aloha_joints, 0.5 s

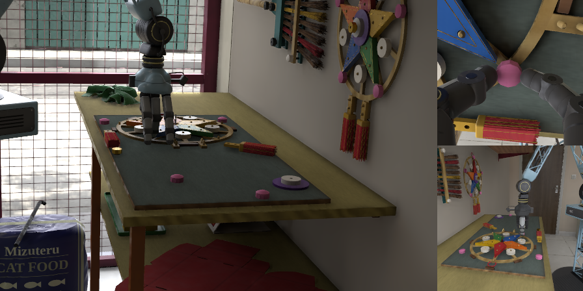R joints -4 27 -9 126 11 28 101, 577 -27 50, 1 2 -100, -41 -91 -2, 25, tips 0 -26 176, 30 94 176, 0 22 177, -30 94 176. Torso joints 468. Base. Camera -670 -1577 517, 68 69 -25, 72 -69 5
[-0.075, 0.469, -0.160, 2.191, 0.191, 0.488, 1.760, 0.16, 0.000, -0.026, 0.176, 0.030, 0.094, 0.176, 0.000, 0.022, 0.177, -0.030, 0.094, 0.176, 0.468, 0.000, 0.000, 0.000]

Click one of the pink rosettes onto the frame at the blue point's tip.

[-0.072, 0.482, -0.157, 2.193, 0.197, 0.473, 1.755, 0.06, 0.000, -0.014, 0.172, 0.030, 0.094, 0.176, 0.000, 0.004, 0.171, -0.030, 0.094, 0.176, 0.468, 0.000, 0.000, 0.000]
